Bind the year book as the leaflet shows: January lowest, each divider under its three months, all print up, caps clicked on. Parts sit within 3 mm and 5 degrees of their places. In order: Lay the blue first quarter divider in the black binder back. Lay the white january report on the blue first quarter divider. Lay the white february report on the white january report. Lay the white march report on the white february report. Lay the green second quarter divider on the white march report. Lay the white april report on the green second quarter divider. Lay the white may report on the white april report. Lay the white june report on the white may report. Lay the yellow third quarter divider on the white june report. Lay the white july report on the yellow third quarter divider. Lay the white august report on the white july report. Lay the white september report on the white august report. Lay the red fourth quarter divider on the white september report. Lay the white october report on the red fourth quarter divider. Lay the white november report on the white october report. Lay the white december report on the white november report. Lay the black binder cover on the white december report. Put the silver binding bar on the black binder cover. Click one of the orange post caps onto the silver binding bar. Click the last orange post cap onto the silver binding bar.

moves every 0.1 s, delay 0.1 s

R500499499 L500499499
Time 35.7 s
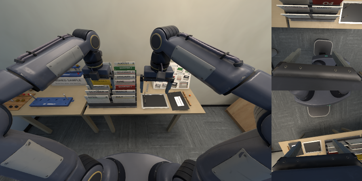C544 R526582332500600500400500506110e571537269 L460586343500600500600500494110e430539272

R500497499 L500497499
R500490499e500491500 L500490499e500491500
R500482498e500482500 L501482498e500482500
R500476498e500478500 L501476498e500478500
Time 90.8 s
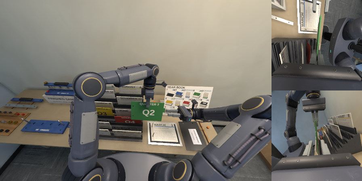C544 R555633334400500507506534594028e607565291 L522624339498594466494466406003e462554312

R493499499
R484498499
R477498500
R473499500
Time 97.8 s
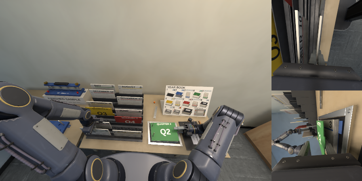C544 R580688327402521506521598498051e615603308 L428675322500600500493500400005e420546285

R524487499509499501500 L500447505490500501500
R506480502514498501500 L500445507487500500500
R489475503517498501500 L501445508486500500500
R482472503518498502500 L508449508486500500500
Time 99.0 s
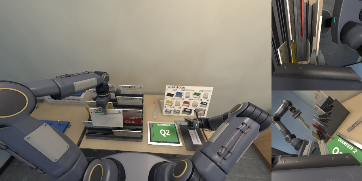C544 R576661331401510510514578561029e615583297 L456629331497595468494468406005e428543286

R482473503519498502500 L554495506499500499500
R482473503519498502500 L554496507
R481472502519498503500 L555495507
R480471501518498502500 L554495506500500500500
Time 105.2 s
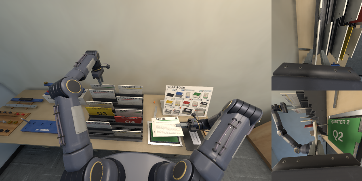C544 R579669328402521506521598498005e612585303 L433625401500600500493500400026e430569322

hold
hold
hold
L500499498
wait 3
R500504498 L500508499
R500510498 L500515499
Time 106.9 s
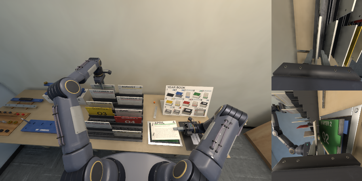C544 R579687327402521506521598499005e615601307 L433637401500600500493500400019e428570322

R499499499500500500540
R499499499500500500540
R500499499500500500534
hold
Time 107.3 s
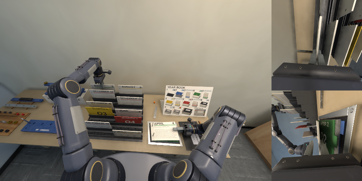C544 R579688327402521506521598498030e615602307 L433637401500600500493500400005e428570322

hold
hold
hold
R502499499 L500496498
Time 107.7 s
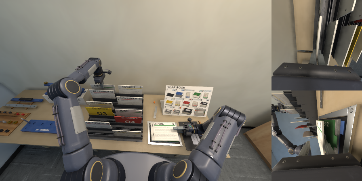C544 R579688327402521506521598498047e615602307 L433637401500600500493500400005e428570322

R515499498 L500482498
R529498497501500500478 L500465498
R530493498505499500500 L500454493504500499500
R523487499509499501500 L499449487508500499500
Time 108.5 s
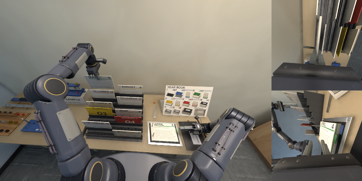C544 R589680328402518508519596518028e619599302 L433607394501599515493515401005e427555307

R482473503518498502500 L524475474503500500500
R482473503519498502500 L539495472496500500500
R482473503519499502500 L547508472492500500500
R483473503518499502500 L546512473491500500500
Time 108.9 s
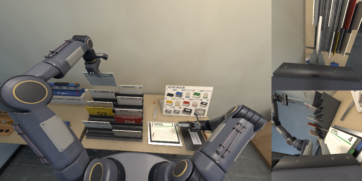C544 R581668330401513509516588546028e618590299 L443596384501598520493520402005e428547295

R482473502518498502500 L546514473490500500500
R482473502519498502500 L547514473490500500500
R482473502519498502500 L547514473491500501500
R482472502519498502500 L547515473491500501500
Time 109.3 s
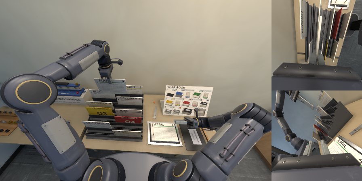C544 R573657331401508510512572568028e616582296 L464602372501600506493506400005e433546296

R482472502518498502500 L546515473490500500500
R482473503518498502500 L545515474490500500500
R480472502518498502500 L545515474491500500500
R478471502517499502500 L546516473491500500500
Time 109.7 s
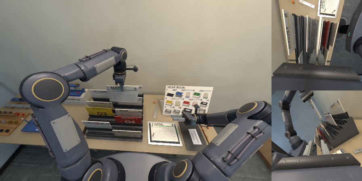C544 R566645333400503508508550586028e613574292 L484609361499600491493491401005e440547301

R477473501511499501500 L545516474491500500500
R478478501505499500500 L545516474491500500500
R486487500 L546517473491500500500
R495495499 L544516475492500500500
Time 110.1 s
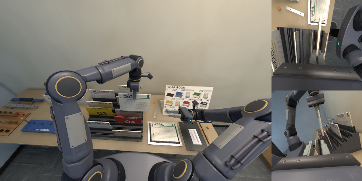C544 R556634334400500506506534594028e609567289 L505617349498597477494477403005e451550307

L538514478493500500500
L530511482494500500500
L515506490
L503501496499500499500
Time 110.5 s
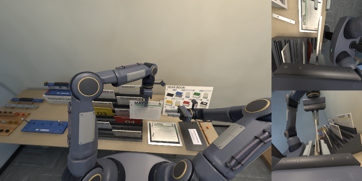C544 R555633334400500506506534594028e609566289 L521623340497594467494467406005e461554312

hold
hold
hold
hold
hold
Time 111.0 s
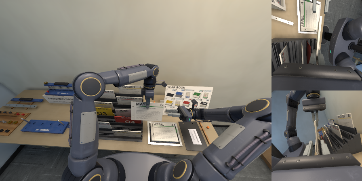C544 R555633334400500506506534594028e609566289 L522624339498594466494466406005e462554312

L498499500
hold
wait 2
R489499499
R479499500
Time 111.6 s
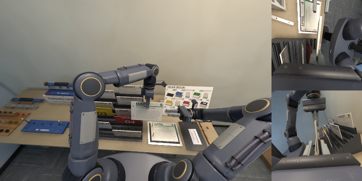C544 R555633334400500506506534594028e609566289 L522624339498594466494466406005e462554313

R475499501
R474499500
R475499500
R479499500
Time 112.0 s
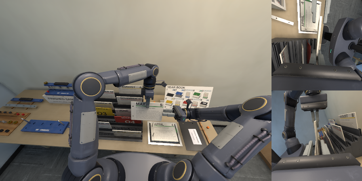C544 R545633334400500506506535594028e607565290 L522624339498594466494466406005e462554312

R487499499
hold
R499499499
R500500499501500500472
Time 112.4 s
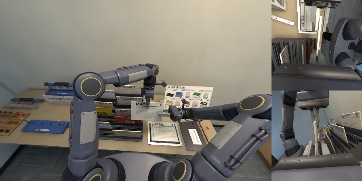C544 R540633335400500506506534594028e605565292 L522624339498594466494466406005e462554312

hold
R499499499
hold
hold
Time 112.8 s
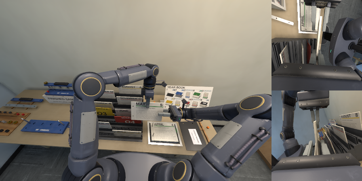C544 R540633335400500506506534594024e606565292 L522624339498594466494466406005e462554312

hold
hold
hold
R499499499500500500500 L499500499500500500521
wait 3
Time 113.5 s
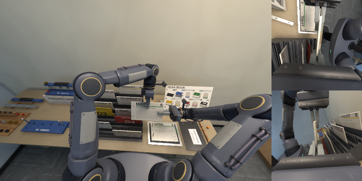C544 R540633335400500507507534594005e606565292 L522624339498594466494466406005e462554313

hold
hold
R499501498499500500500 L498497500
R504511494497500500500 L498486504
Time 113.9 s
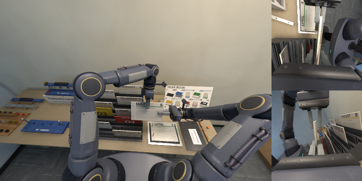C544 R540633335400501507506534594005e606565292 L522624339498594466494466406026e462555313

R511521490494501500500 L495477509501500500500
R521519490488501500500 L482490512506500500500
R529514491483501499500 L466509513510500499500
R532511492482502498500 L458521511512500499500
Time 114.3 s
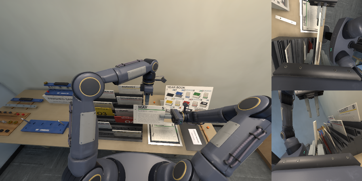C544 R543639332400501507507541591005e608569293 L521618342498595468494468406026e460553311

R533510493482502498500 L458525510512500499500
R533510494481501499500 L460527510512500499500
R533511494481501499500 L461528510512500499500
R532511494481502499500 L464531509511500500500
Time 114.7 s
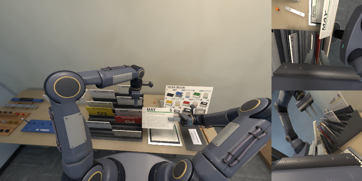C544 R560645329401506509511567574005e610570292 L502629349499599487493487401026e447548305

R529511495482502499500 L470533506509500500500
R524512496482502499500 L482531503506500500500
R520514497481502499500 L493526500
R514515499482502499500 L499514499
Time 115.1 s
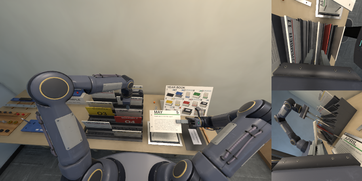C544 R572649327401510509513583554005e613574293 L490642352500600499493499400026e441548303

R509516499482501499500 L500504499
R505517500481501498500
R502518501482502498500 L499499499
R501519501482502499500
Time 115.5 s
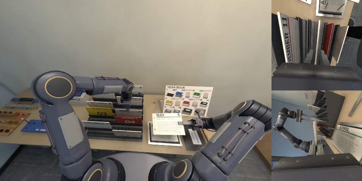C544 R578658327401515508516596525005e613579297 L490648352500600500493500400026e442548304

R500518501483501499500
R499520501488501499500
R499519501494501500500
R500512499
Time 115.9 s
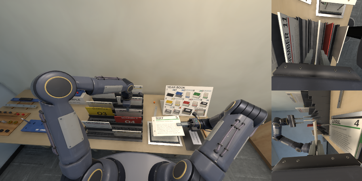C544 R579667327402518506518598501005e613585302 L490647352500600500493500400026e442548304

hold
hold
hold
R498504500 L499507499
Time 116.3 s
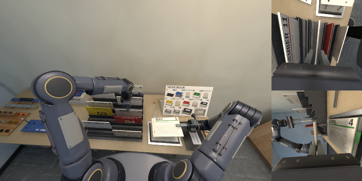C544 R579670327402518506518598499005e613588303 L490647352500600500493500400026e442548304

R498509500500500500500 L499515499
R498512500 L499518500
R499513499 L499518499
R499519499 L499518498
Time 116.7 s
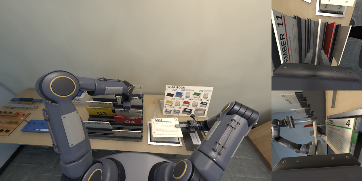C544 R579674328402518506518598499005e614591304 L490653352500600500493500400026e443550306

R499525499 L499515499500500499474
R499527499 L499509500
R499524499500500500540 L499502499500500500500
R499514499
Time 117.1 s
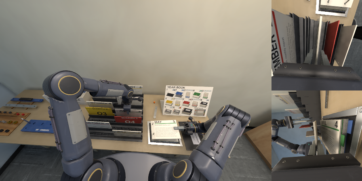C544 R579684328402518506518598499005e616600306 L490659352500600500493500400026e444552310

hold
R499500499
hold
R499499499
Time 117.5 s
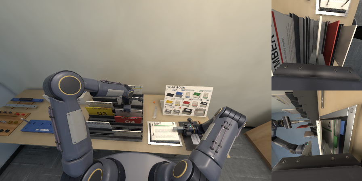C544 R579688328402518506518598499042e616604307 L490659352500600500493500400005e444552310

R502499499 L499497499
R515499498 L499484499
R528498498501500500483 L499468499
R530492498505500500500 L499455498499500500500
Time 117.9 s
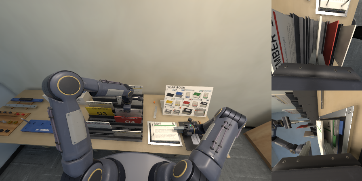C544 R582688327402518506518598499045e617604306 L490657352500600500493500400005e444551308

R522486499509499501500 L499450497498500500500
R505480501513499501500 L499448496497500500500
R489475502517498501500 L500448496496500500500
R482472503519498501500 L509452494494500500500
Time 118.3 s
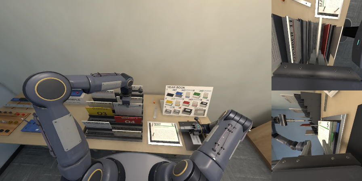C544 R591683327402516507517598511031e620603302 L489636351500600498493498400005e440546300

R482473503519499502500 L520461490492500501500
R482473503519499502500 L534479487490500501500
R482473502518498502500 L544497485489500501500
R481472503518498501500 L548507483488500500500
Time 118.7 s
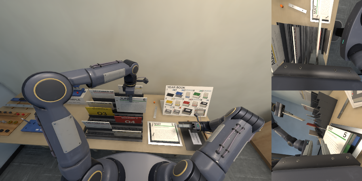C544 R584673329401513509515592536028e619593299 L496620348499599488493488401005e445546301

R481473503519498501500 L547509483488500500500
R481473502519498502500 L539507486490500500500
R482473502518499502500 L529505489493500500500
R482472502518499501500 L515503493496500500500
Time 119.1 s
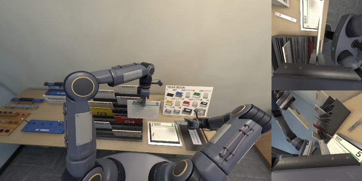C544 R576661330401509509512579560028e617584296 L516623341497596471494470405005e459553311

R481472502519498501500 L504501497
R481472502519498502500
R482473502518498502500
R480471502519498502500
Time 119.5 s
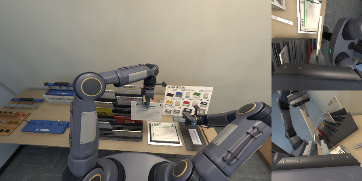C544 R567648332400504508509556582028e615576292 L522624339497594466494466406005e462555313

R478470502517499502500
R476473501511499501500
R478478500505500500500
R486487500
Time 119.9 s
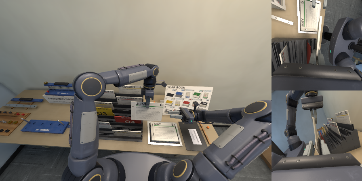C544 R560637333400500507506537593028e611569289 L522624339497594466494466406005e462555313

hold
hold
hold
hold
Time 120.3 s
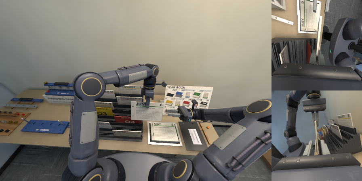C544 R555633334400500507507534594028e610567288 L522624339497594466494466406005e462555313

hold
R489499499
R478500500
R473500500
R474499500
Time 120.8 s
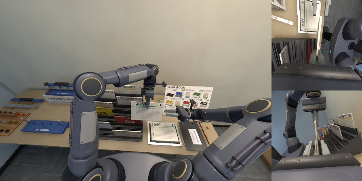C544 R551633334400500507507534594028e609566289 L522624339497594466494466406005e462555313

R476499500500500500500
R478499500
R487499499
R496499499
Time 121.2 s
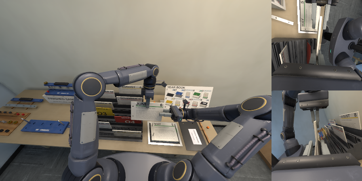C544 R541633334400500507506534594028e607566291 L522624339497594466494466406005e462555313

hold
R499499499500500500472
hold
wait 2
R499500499
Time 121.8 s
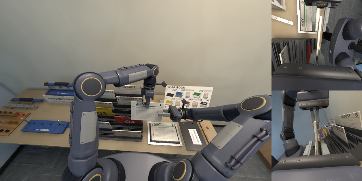C544 R540633335400500507506534594020e607566291 L522624339497594466494466406005e462555313

hold
L499499499
hold
L499499499500500500521
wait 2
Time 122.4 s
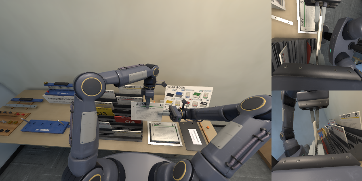C544 R540633335400500507507535594005e607566291 L522624339497594466494465406005e462555313

hold
hold
hold
R500500499 L498497500
R504510495497500500500 L497484505501500499500
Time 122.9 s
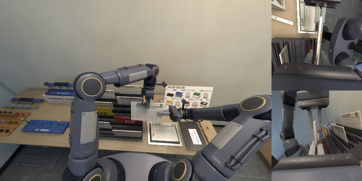C544 R540633335400500507506534594005e606566291 L522624339497594466494465406026e462555313

R511521490493501500500 L492473510
R521520489488501500500 L474482510503500500500
R529514491484501499500 L455499509505500500500
R531511493482501499500 L446509507506500499500
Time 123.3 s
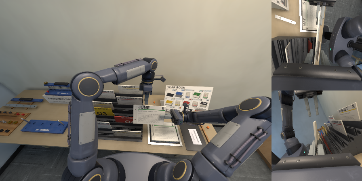C544 R545640332400501508507544589005e609569292 L517617343498595468493468406026e459553311

R532510493481501499500 L445512506506500500500
R534511493481501499500 L446513506505500500500
R534511494481501499500 L446513506506500500500
R533511494481502499500 L446513506506500500500
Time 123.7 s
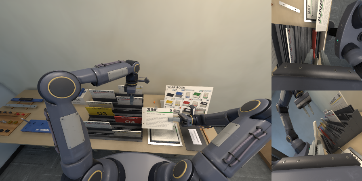C544 R560645329400505509510567573005e611571291 L495622347499597476493476403026e444548304

R529511495482502499500 L446512506506500500500
R525513496482501499500 L445513506506500500500
R520514497482501499500 L446513506506500500500
R515515498481502499500 L446512507506500500500
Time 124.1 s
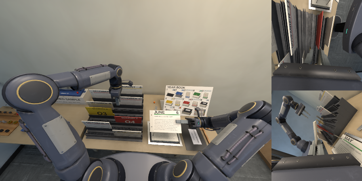C544 R573651327401509509512585551005e614575292 L471628350499599485493485401026e432545295

R509516499481501499500 L447512507506500500500
R505518500482501498500 L447513506506500500500
R502519501482501498500 L446513506505500500500
R501519502482502499500 L448516506505500500500
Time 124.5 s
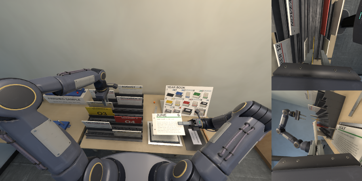C544 R578657327401513508514595528005e614580296 L451633353500600492493492401026e425545288

R500519502483501499500 L454521505505500500500
R500520501488501499500 L472527502504500500500
R500520500494501500500 L490528500
R500512499 L499517499
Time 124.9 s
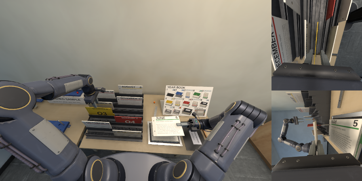C544 R579667328402517506517599501005e614586302 L430643356500600500493500400026e421546288

hold
R499499499500500500500
hold
L500501500
